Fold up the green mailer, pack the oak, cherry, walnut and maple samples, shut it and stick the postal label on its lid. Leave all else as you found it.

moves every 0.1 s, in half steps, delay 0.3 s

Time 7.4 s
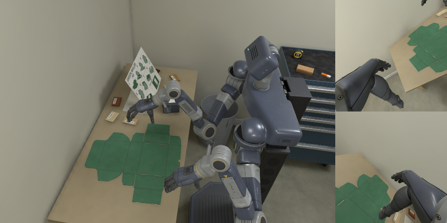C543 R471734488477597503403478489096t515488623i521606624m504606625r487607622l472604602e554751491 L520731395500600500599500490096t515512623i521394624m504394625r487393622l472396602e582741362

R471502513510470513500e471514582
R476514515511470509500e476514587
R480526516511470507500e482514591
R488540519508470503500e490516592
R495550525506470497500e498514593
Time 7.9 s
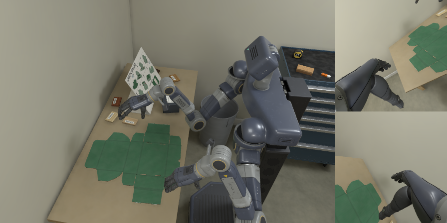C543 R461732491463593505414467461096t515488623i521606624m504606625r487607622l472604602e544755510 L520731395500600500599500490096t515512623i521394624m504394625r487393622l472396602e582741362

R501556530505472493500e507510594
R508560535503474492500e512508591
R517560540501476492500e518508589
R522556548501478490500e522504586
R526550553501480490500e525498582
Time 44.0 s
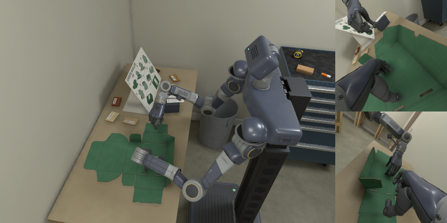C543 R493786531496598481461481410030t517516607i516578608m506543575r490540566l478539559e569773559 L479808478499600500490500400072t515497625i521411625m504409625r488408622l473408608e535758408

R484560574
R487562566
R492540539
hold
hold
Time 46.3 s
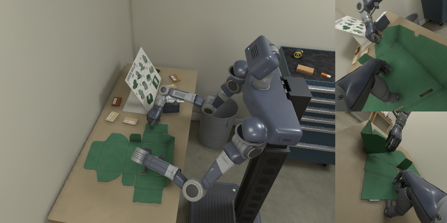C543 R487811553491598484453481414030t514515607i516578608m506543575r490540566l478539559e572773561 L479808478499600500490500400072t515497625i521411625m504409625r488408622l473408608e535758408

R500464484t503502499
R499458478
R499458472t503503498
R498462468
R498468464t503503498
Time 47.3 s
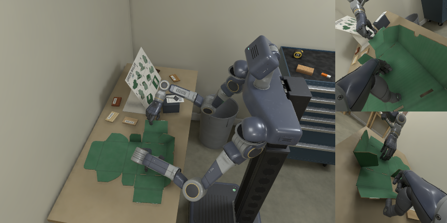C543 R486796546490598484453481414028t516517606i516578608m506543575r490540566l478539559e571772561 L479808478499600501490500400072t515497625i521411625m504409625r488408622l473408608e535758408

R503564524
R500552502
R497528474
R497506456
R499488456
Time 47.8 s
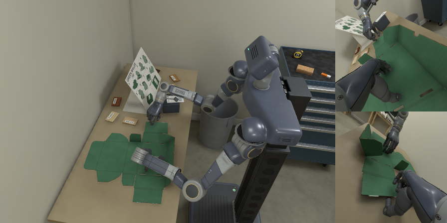C543 R487808555491598483453481414029t516517607i516578608m506543575r490540566l478539559e572772563 L479808478499600500490500400072t515497625i521411625m504409625r488408622l473408608e535758407

R498476464
R497460470
R499446470
R498436462
R497432454
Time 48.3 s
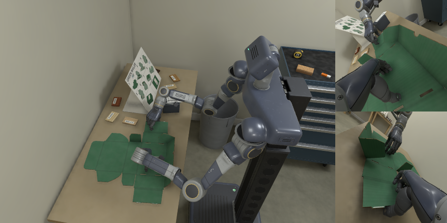C543 R487809547491598484453481414029t516516607i516578608m506543575r490540566l478539559e573774560 L479808478499600500490500400073t515497625i521411625m504409625r488408622l473408608e535758408

R496432446
R497434440
R496440434t500500499
R496446430t499500499e480490498
R494458432t500500499
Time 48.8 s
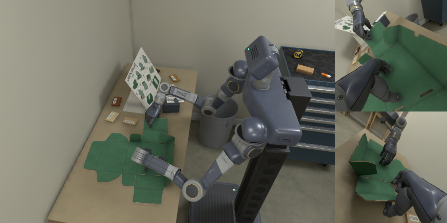C543 R486792536490598484453481414030t516516607i516578608m506543575r490540566l478539559e570773559 L479808478499600500490500400073t515497625i521411625m504409625r488408622l473408608e535758408

R495462440
R498440464
R501424488t501501499
R500448498
R500482500
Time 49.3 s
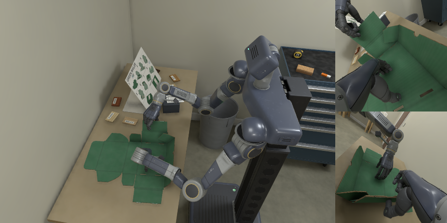C543 R485778519491598484453481414030t515515607i516578608m506543575r490540566l478539559e565771558 L479808478499600500490500400072t515497625i521411625m504409625r488408622l473408608e535758408

hold
Rt500499500
hold
hold
R498502500
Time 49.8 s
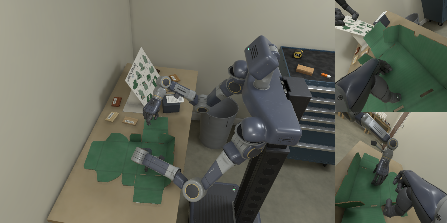C543 R485768517491598483453481414029t516516607i516578608m506543575r490540566l478539559e560767559 L479808478499600500490500400073t515497625i521411625m504409625r488408622l473408608e535758408

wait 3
Rt500500501i500501502
Rt501496508i500507510m500501511r500499505l501500501
Rt502487515i502517516m499512532r499501525l501498514
Rt498478515i503522514m498542547r496526550l499510538
Rt498477509i504516507m498555539r497557550l494541547
Rt499485502i504506501m499546518r498559530l492562530
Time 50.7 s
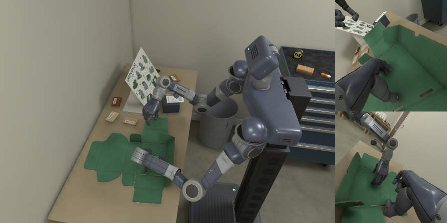C543 R484768517491598483453481414031t516515609i516580611m506543577r490540567l479539560e560767559 L479808478499600500490500400073t515497625i521411625m504409625r488408622l473408608e535758408

Rt500494499i502504499m500524502r500543506l494552507
Rt500497499i501503499m500513499r501517498l499526495
Rr500509499l500511495
Rt499509501i500495500m500495500r500496500l500498501 L505502493
Ri500493501m500494500r500496500 L505464491
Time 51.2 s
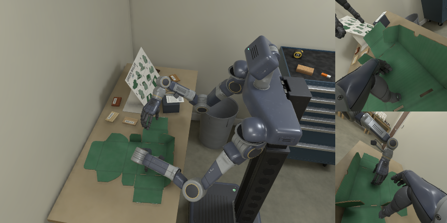C543 R484768517491598483453481414096t516489624i521601626m504599625r487598623l472593608e560767559 L479808478499600500490500400073t515497625i521411625m504409625r488408622l473408608e535758408

R503504490504494500500t500509501i500493501r500491500l500496502 L505426487t500501500i500499500
R508514467508480499500t500502500r500496500l500498501 L509408477
R512524450512470497500t500507501i500496501m500497500r500496500 L518418460e500480464
R512528444516466496500t500501500i500498500r500499500 L523436439e513486454
R508530445516466496500t500506500m500498500r500499500 L526452425
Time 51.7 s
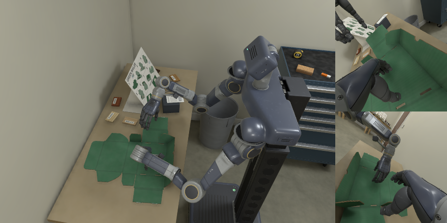C543 R484769517491598484454482413086t515498624i521598625m504599625r487599622l472597606e559767559 L479800476500600500490500400072t515496625i521410625m504409625r488408622l473408608e535757406

R508534449513466494500t500511500i500495500m500497500 L529460420
R507542457512472497500t500497500i500500499m500498500 L527470435
R508556461508480499500t500494500i500501500 L514486468
R506568467506488499500 L505498493
R503578477
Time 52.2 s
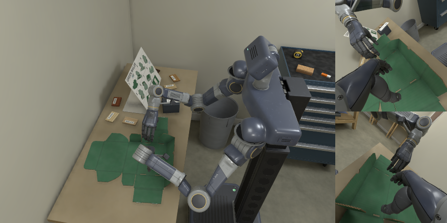C543 R487777503499600496483496402076t515505625i521594626m504596625r487596622l472596606e551763556 L485783460500600500490500400073t515497625i521409625m504409626r488408622l473408608e540755394

R502586486
R503586488
R501574492
R502548496
R502528500
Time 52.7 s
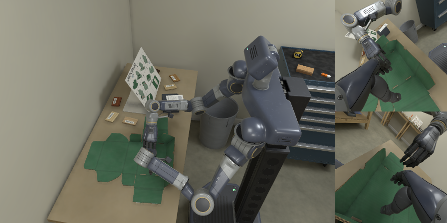C543 R487794496500600501493501400081t515499625i521595626m504595625r487596622l472596606e553766551 L487782455500600500490500401073t515497625i521409625m504409626r488408622l473408608e542755392

R502524502
R502524502500500500500
hold
hold
Ri500500499m499502501
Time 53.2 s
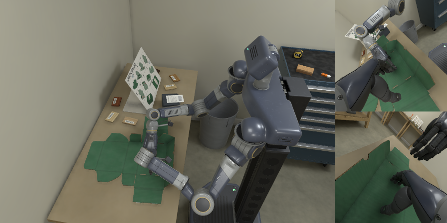C543 R487808494499600499493499400081t515499625i521595626m505594624r487596622l472596606e556768549 L487782455500600500490500401073t515497625i521409625m504409626r488408622l473408608e542755392

hold
Rt500501500
Rm499503502
Rt500502500m498503502 L498498502
Rm498504502 L496500502
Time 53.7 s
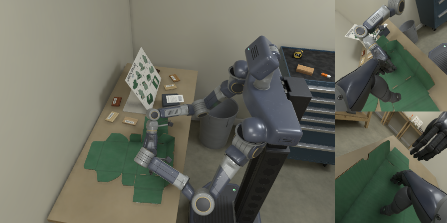C543 R487808493499600499493499400081t515498624i521595625m505593624r487596622l472596606e555768549 L487782455500600500490500401073t515497625i521409625m504409626r488408622l473408608e542755392

hold
Rm498504502
Rt499503500m498505502
hold
Lt500502500i499498500m500504499r500501500
Ri500500501 Lt500506500i498493500m500519492r500514498l500505501
Rt499503501m497505503 Lt500511499i496489499m501540473r501540482l503529500
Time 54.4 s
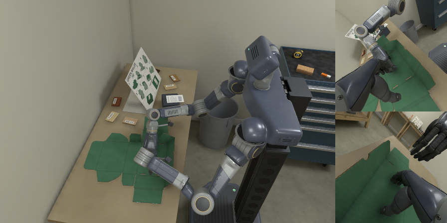C543 R487808494499600499493499400081t515498624i521595625m505594625r487596622l472596606e555768549 L487782456500600500490500401073t515497625i521409625m504409626r488408622l473408608e541755392

Rm497505502 Lt500513498i495488498m502541458r502549457l507552481
Rm497506502 Lm502526459r502534451l506546456
Li498496499r501513467l503522453
Lm500501491l500502471
Lm500500497l499497491
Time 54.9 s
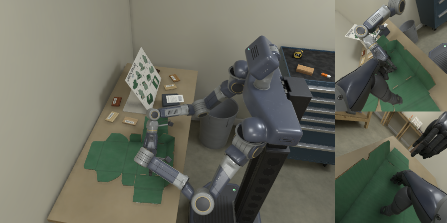C543 R487808494498600498493498400081t515498624i521595626m504594626r487596622l472596606e555768549 L487782456500600500490500401069t515507624i517398624m505448600r488448603l476439608e541755392

Lr501500498l500499497
Rm497507502 L504500498500494502500t500489502i500512502r501499496l500500498
Rm497507501 L513504494502480502500t500484500i500518497
L521508492506466501500t500484497i500517496
Rt499503501m497508501 L523508489506458503500t500488492i500513487e568542492
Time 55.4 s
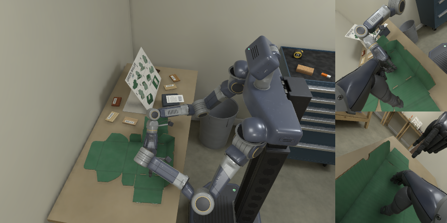C543 R487808494499600498493498400081t515498624i521595626m504594626r487596622l472596606e555768549 L487782456500600500490500401072t515512623i515394623m506456575r490461570l478461561e541755392

L525508489506458503500t501488484i501510485e572542498
L525510491506460503500t501491487i500504492e573544508
Rt500502500i500501500m499504500 L525510491506460503500i500503495
Rt500506500i500498500m499500500 L525508491506460503500t499498499i500502500r500500499
Rt500512501i500495501m500497500 L525508491506458503500t499501500i500500499
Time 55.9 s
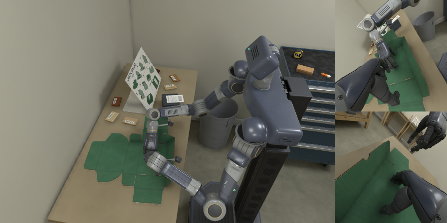C543 R487808494499600499493499400081t515499625i521595626m504594626r487596622l472596606e555768549 L492783454497600504520505402038t516490616i516420613m506456575r491460567l478461560e556764391

Rt500515501i500493501 L525508491506458503500t500497500i500502500m500500499
Rt500512501i500495501 L523508491504460504500t501493498i501506498m500500497r499500497l501500497
Rt500510501i500496500m499499501 L521508494504466502500t501489497i501510497
Rt500509501 L519510494504468502500t500502499i500498499m501500500r499500500l501500499
Rt500508501i500497500 L515508494504470502500m500500502r500500502l500500502
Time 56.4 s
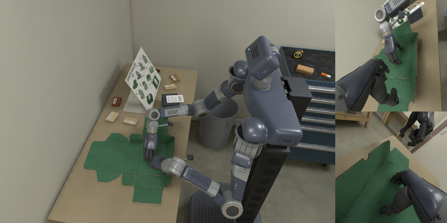C543 R487808494499600499493499400081t515498625i521594626m505594625r487596622l472596606e555768549 L499786451491599509556512418031t515485608i516422609m506456574r491460566l478461560e578777402

Rt500507501 L510504497504474502500l500500502
Rt500505500i500499500 L510506499502478502500
Rt500503500m499500501 L514514496502478502500
Ri500499500 L516524496502480500500
L515532494500484500500
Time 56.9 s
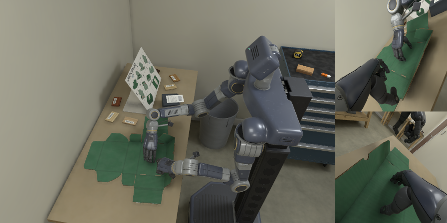C543 R487808494499600499493499400080t515499625i521594626m505594625r487596622l472596606e555768549 L503787449485598510578518440029t516484607i516423607m506456574r490460565l479461559e592782439

Rt500502501 L509540495
Rm499501501 L504544500
Ri500499500 L500546500500500498500
Rt500502500i500500501 L500542500
L500524500
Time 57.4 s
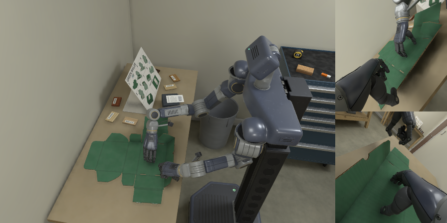C543 R487808494499600499493499400081t515498624i521594625m505594624r487596622l472596606e555768549 L507794448483598509586520453030t516484607i516422607m506456574r490460566l479461559e600774463

Rt500503500
Rt500504501i500499500m499500501
hold
hold
Rt500506501i500498500 L498520500
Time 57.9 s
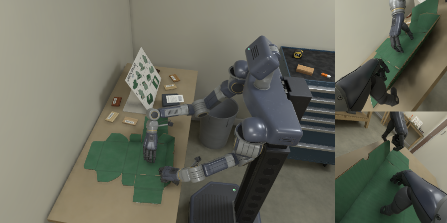C543 R487808494499600499493499400081t515499624i521594626m505594625r487596622l472596606e555768549 L507802448483598509586519453030t516484607i516422607m506456574r490460566l479461559e601772464

Rt500509500i500496500m499499500 L494532501500502500500e499498506
Rt500511500i500495500 L472508501500510502500
Rm499498501 L452476503500520502500
Rt500508501i500496501m499498501 L457470507500526500500
Rt500506501i500497501m499499501 L471478513500526500500
